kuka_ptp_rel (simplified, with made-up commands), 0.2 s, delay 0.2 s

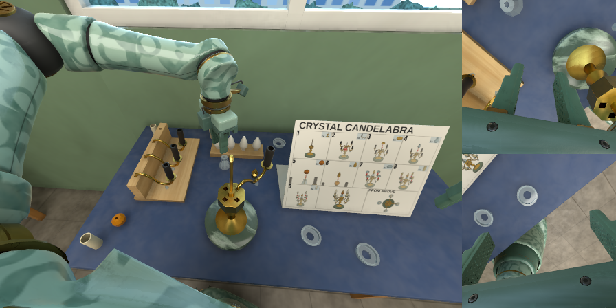R joints 130 71 -112 118 -115 113 -159, 408 -341 279, 1 0 -100, -20 -98 0, 110. L joints 118 41 -111 110 -106 94 -1, 459 180 226, 0 0 -100, -62 -78 0, 35. Torso joints 310. Base. Head 21 48. Camera 150 28 564, 63 24 -74, 36 -93 0

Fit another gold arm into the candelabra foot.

R: PTP_REL {A1 -0.03, A2 -0.03, A3 -0.01, A4 -0.06, A5 0.01, A6 -0.03, A7 -0.02}
L: PTP_REL {A1 -1.32, A2 1.07, A3 1.11, A4 -1.92, A5 -1.10, A6 1.27, A7 15.54}
